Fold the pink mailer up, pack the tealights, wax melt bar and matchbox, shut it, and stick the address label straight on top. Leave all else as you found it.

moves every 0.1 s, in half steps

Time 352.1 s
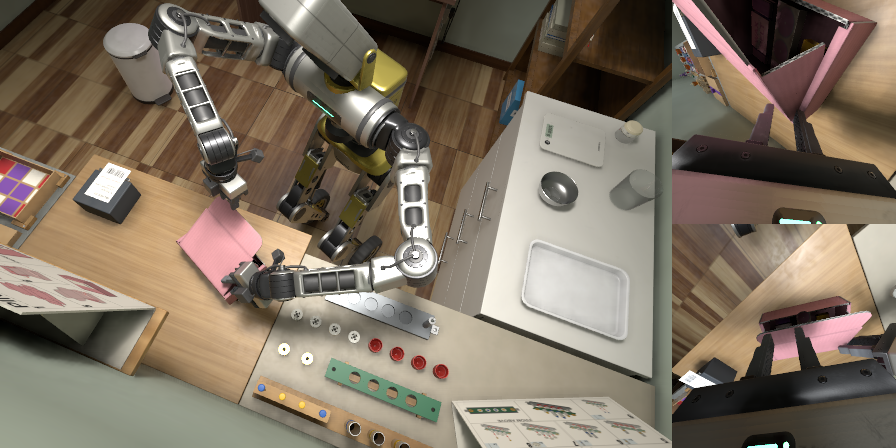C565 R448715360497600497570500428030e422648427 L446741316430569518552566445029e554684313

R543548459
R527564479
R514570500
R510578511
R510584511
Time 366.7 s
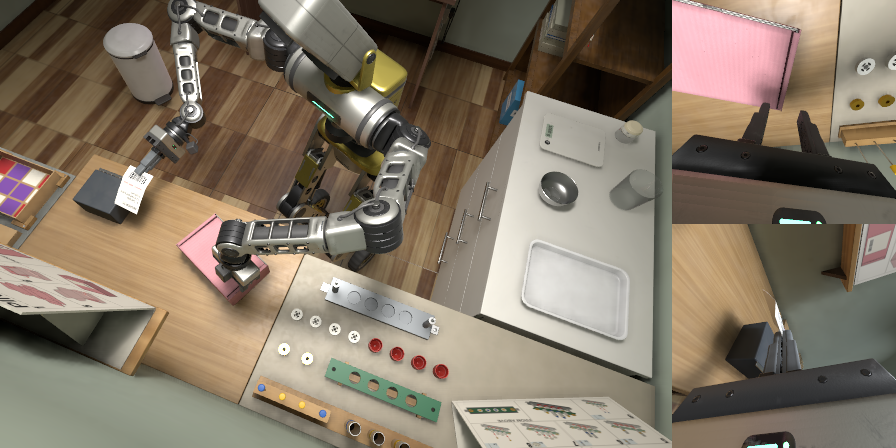C565 R383725385439521424487402484000e407687495 L454730315488598487571500430040e530658322

R574504450500514500500
R574502450500514500500
R576502451500516500500e476510381
R576502451500516500500
R574502450500514500500
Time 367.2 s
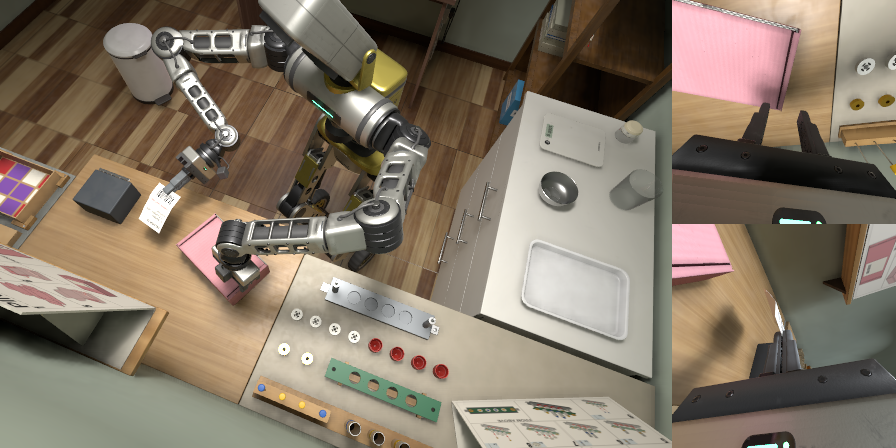C565 R403726371429521432485402485000e400690466 L454730315488598487571500430040e530658322

R573504452500514500500
R574502450500514500500e526530374
R574502450500514500500e536524376
R574502450499514502500
R576502451499512502500
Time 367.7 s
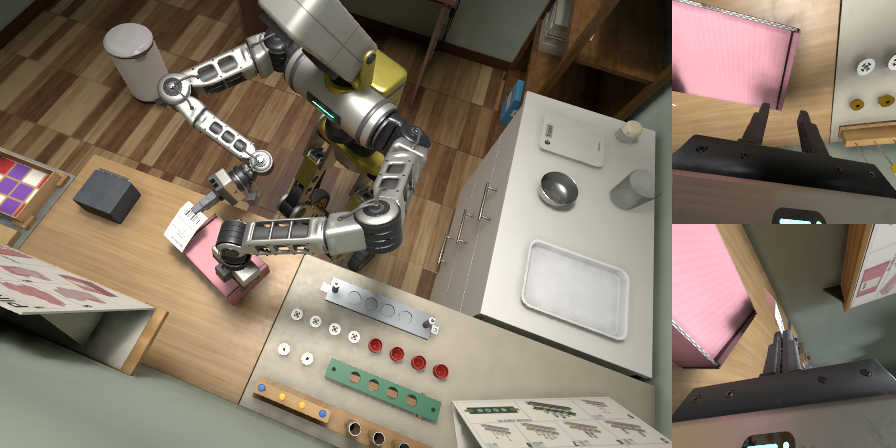C565 R423726358421521442484402488000e408698434 L454730315488598487571500430040e530658322

R577502450500508500500
R574508450500504500500
R570518450500502500500e561520430
R560536455e557520444 L482502510
R546556465 L451508528500498500500
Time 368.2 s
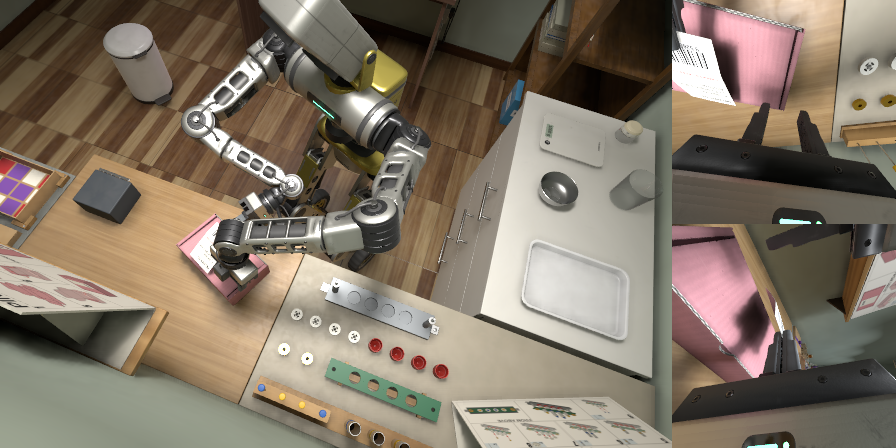C565 R441732346419520445483402488000e424705413 L451731316488598487571500430040e529658323

R526562481 L428512542
R512544496 L422514548500498500500
R504522500 L427522548500498500500
R502508501 L433532550500496500500
L452532538
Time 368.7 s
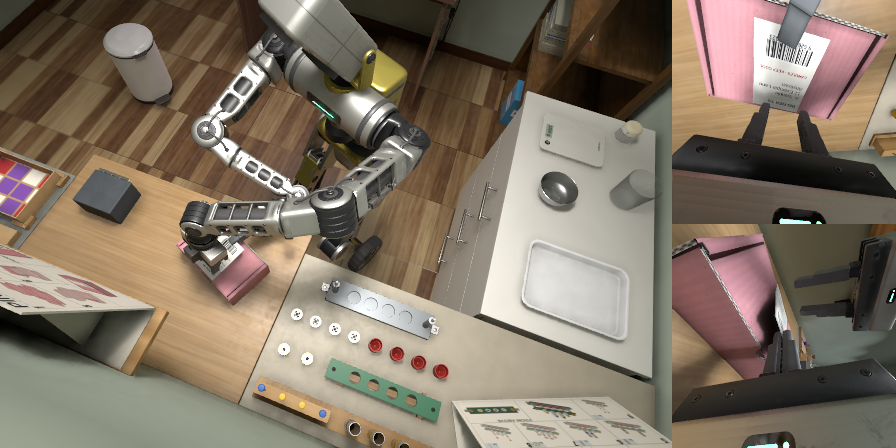C565 R444740344419521445483402488000e429711411 L432737329489599487573500432040e510664332

L478516519
hold
hold
hold
hold
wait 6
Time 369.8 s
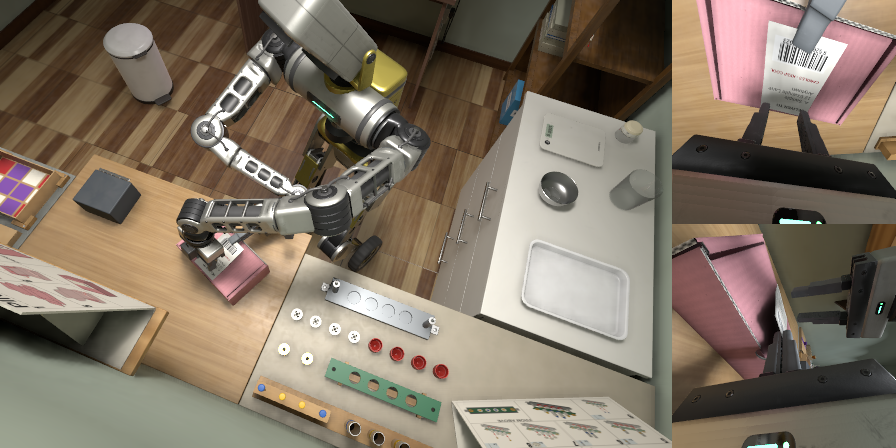C565 R444740344419521444483402488000e429710411 L431738330488599487573500432040e507665334

R501500503 L500514500
R500500507 L500528500
L500532500
L500528500
L500522500
